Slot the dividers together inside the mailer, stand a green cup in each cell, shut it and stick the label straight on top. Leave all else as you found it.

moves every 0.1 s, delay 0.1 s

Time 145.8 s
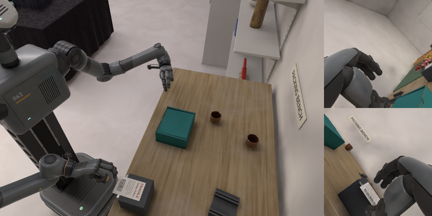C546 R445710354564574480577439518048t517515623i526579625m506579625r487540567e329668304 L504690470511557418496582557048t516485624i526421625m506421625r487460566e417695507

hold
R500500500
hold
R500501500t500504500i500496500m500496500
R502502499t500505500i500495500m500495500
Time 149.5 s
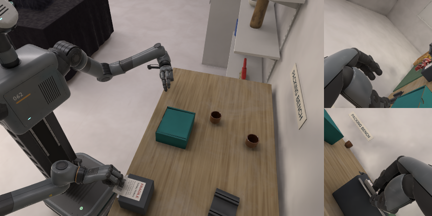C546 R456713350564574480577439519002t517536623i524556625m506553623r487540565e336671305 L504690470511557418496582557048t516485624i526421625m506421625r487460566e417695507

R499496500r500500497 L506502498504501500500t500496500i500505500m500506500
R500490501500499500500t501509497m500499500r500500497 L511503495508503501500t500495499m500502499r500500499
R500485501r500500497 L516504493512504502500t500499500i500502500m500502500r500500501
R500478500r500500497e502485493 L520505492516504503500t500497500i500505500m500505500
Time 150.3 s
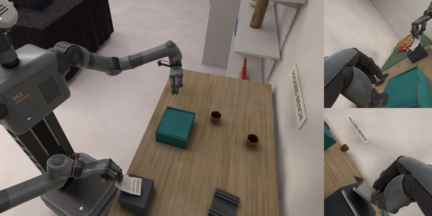C546 R457701351564574480577439519000t516538622i524551624m506552623r487541559e338664302 L517695465501580440498560580028t517476623i525432625m506431624r487460567e433684508

R520477526e536502502 L525507491518505502500t500501500i500501500m500499500r500500499
R526482534m500497499r500501499e547507508 L525507491519504503500t500495499i500503499m500503499r500500499
R531485540e553512515 L525506491519504503500t499502501i500498501m500500501r500500501
R532487542500501500500e554512521 L522506492516504502500t500497500i500501500m500502500r500500501
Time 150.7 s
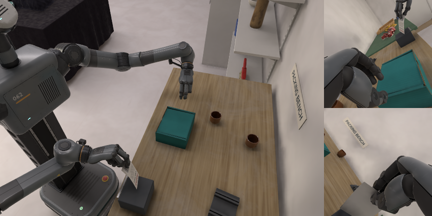C546 R466690361564574480577439519000t516538623i524551624m506551623r487542557e352665303 L527699462493593464503536593023t517473623i525434624m506433624r487460566e448673502

R532487542t501506498i500496499m500497498r500501500e553509525 L519504493514504501500t501491498i500504499m500504499r500500497
R532487541t501508498m500496498e550505528 L513502496510503501500t500501500i500499500m500499500r500500501
R533488541t501509497i500495498m500495497e547502531 L508501498507501500500r500500501
R534489542500501500500e545500535
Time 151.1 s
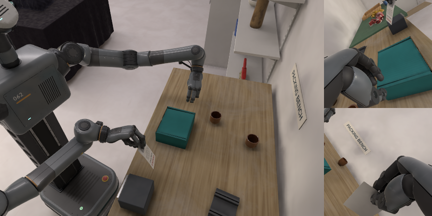C546 R480685379563574479577439518000t516538623i524552625m506551622r486543556e375669313 L535701459488598484507517598015t518467622i525436624m506436623r487460565e459664492

R533492541t501510497i499494498e541499537 L500500499501500500500t500503501
R533494542m500495497e537498539
R533496542e533496541
R533499541e529495544
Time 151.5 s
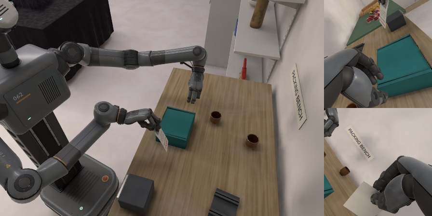C546 R495681397563575478578440517000t516538623i524552625m506550622r486543557e394668329 L536701459489599487508514599024t517473623i525433625m506433624r487460567e460663491

R532502542501501499500e526494547 L500500500
R531506543e522494549
R529509543e520488549
R526511539500500499500e518480545
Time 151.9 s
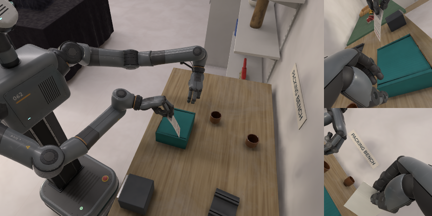C546 R509682415563575478578439516000t516538623i524551625m506550622r486543557e406666350 L536701459489599487508514599024t517474624i525433625m506433624r487460567e460663491

R521510532e513478538
R515508522e508485530
R509505512e504491519
R504503505
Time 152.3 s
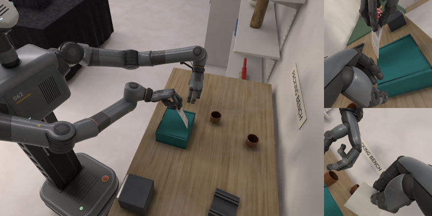C546 R519687430563574477578439516000t516538623i524551625m506550622r486543557e412658367 L536702459489599487508514599024t517474624i525433625m506433624r487460567e460663491

Rt501507498i500495498
R500500499t501505498i500496498m500496498
hold
Ri500497499 L500499500
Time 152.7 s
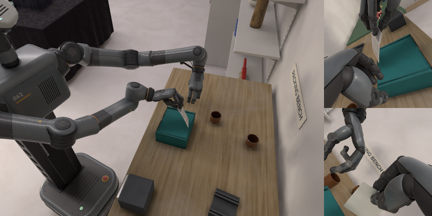C546 R520688431563574478578439516000t516538623i524551625m506550622r486543557e412657370 L536701459489599487508514599024t517474624i525433625m506433624r487460567e460663491

R500499500
Re501503499 Le500504502
Re502507498 L500499500e500508503
Re502509497 Le501511503
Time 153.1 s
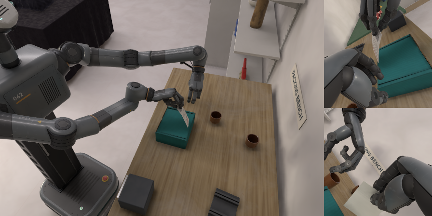C546 R520688431563574478578439516000t517538623i524552625m506550622r486543557e412657369 L536701459489599487508514599024t517474624i525433625m506433624r487460567e460663491

Re502509497 Le501512502
Re502510497 Le501513501
Re502510498 Le501512501
Re502510498 Le501511501
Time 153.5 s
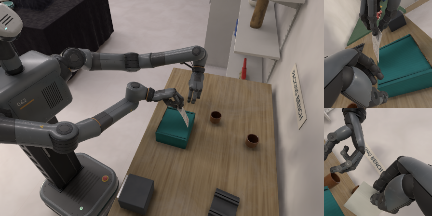C546 R520687431563574478578439516000t517538623i524552625m506550622r486543557e413662368 L536701459489599487508514599024t517474624i525433625m506433624r487460567e461669492

R500500500e501508499 L500500500e501509501
R500501500e501506500 Le501507500
Re500503499
hold
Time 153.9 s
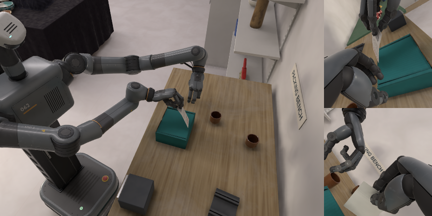C546 R520688431563574478578439516000t517538623i524552625m506550622r486543557e414665367 L536701459489599487508513599024t517474624i525433625m506433624r487460567e461673492

hold
hold
hold
R499502500502501499500
R499504500504503499500e500499501
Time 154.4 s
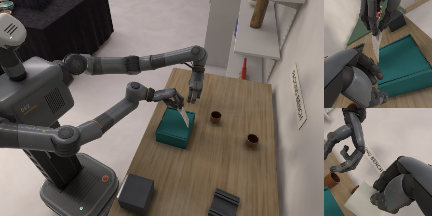C546 R520688431563574478578439516000t517538623i524552625m506550622r486543557e414665367 L536701459489599487508514599024t517474624i525433625m506433624r487460567e461673492

R498507500507505498500e501498503
R497510500511507496500e501499504
R496513500512508495500e500501505
R495514501512508495500e499502506
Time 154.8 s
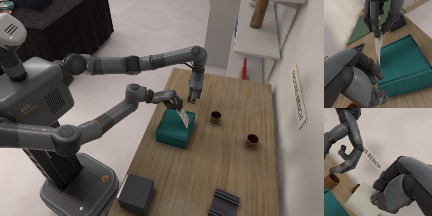C546 R519691432564574482576435503000t517538623i524552625m506550622r486543557e414665368 L536701459489599487508514599024t517474624i525433625m506433624r487460567e461673492

R493514502509506497500e500500505
R491514502506504498500e501497503
R489513503e501495500
R488513504e502493501
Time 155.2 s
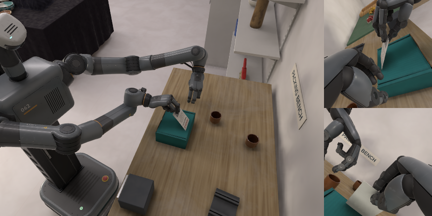C546 R517697432567573486572432487000t517538623i524552625m506550622r486543557e414665370 L536701459489599487508514599024t517474624i525433625m506433624r487460567e461673492

R489514503e502494502
R490514503e501497502
R491514503
R493513502
